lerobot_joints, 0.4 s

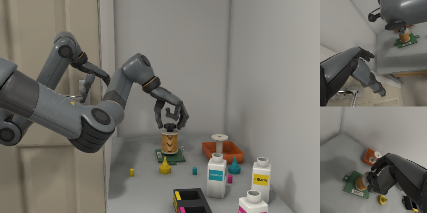R joints 50 24 -44 89 15 -102 79, 660 -99 964, 0 0 -100, 84 -54 0, 44, tips 13 16 123, 26 77 124, 6 77 124, -13 40 60. L joints 22 -3 -21 128 -12 -115 20, 493 113 1034, 0 0 -100, -100 0 0, 96, tips 17 13 122, 29 -106 123, 6 -107 125, -18 -107 121. Torso joints 657. Base. Camera 47 -1073 1300, 49 84 -23, 86 -51 0
{"right_j1.pos": 50.0, "right_j2.pos": 23.7, "right_j3.pos": -43.6, "right_j4.pos": 88.7, "right_j5.pos": 15.0, "right_j6.pos": -101.6, "right_j7.pos": 79.4, "right_grip.pos": 46, "right_thumb_x.pos": 12.6, "right_thumb_y.pos": 15.9, "right_thumb_z.pos": 122.7, "right_index_x.pos": 26.3, "right_index_y.pos": 76.8, "right_index_z.pos": 124.1, "right_middle_x.pos": 5.6, "right_middle_y.pos": 76.7, "right_middle_z.pos": 124.4, "right_ring_x.pos": -13.2, "right_ring_y.pos": 40.2, "right_ring_z.pos": 60.4, "left_j1.pos": 21.8, "left_j2.pos": -3.1, "left_j3.pos": -20.9, "left_j4.pos": 128.5, "left_j5.pos": -12.3, "left_j6.pos": -115.0, "left_j7.pos": 20.1, "left_grip.pos": 100, "left_thumb_x.pos": 16.8, "left_thumb_y.pos": 12.6, "left_thumb_z.pos": 122.0, "left_index_x.pos": 29.1, "left_index_y.pos": -106.0, "left_index_z.pos": 123.5, "left_middle_x.pos": 5.6, "left_middle_y.pos": -106.9, "left_middle_z.pos": 124.6, "left_ring_x.pos": -18.0, "left_ring_y.pos": -107.0, "left_ring_z.pos": 121.0, "t1.pos": 657.2, "forward.pos": 0.0, "left.pos": 0.0, "turn_left.pos": 0.0}

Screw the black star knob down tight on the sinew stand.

{"right_j1.pos": 52.0, "right_j2.pos": 24.1, "right_j3.pos": -42.4, "right_j4.pos": 89.7, "right_j5.pos": 16.4, "right_j6.pos": -104.0, "right_j7.pos": 78.6, "right_grip.pos": 47, "right_thumb_x.pos": 16.2, "right_thumb_y.pos": 16.0, "right_thumb_z.pos": 123.7, "right_index_x.pos": 26.5, "right_index_y.pos": 77.6, "right_index_z.pos": 125.0, "right_middle_x.pos": 5.6, "right_middle_y.pos": 77.3, "right_middle_z.pos": 124.4, "right_ring_x.pos": -13.2, "right_ring_y.pos": 39.9, "right_ring_z.pos": 66.0, "left_j1.pos": 22.0, "left_j2.pos": -3.1, "left_j3.pos": -20.8, "left_j4.pos": 128.5, "left_j5.pos": -12.3, "left_j6.pos": -115.2, "left_j7.pos": 20.0, "left_grip.pos": 100, "left_thumb_x.pos": 16.8, "left_thumb_y.pos": 12.7, "left_thumb_z.pos": 122.0, "left_index_x.pos": 29.1, "left_index_y.pos": -106.0, "left_index_z.pos": 123.5, "left_middle_x.pos": 5.6, "left_middle_y.pos": -106.9, "left_middle_z.pos": 124.6, "left_ring_x.pos": -18.0, "left_ring_y.pos": -107.0, "left_ring_z.pos": 121.0, "t1.pos": 656.3, "forward.pos": 0.0, "left.pos": 0.0, "turn_left.pos": 0.0}
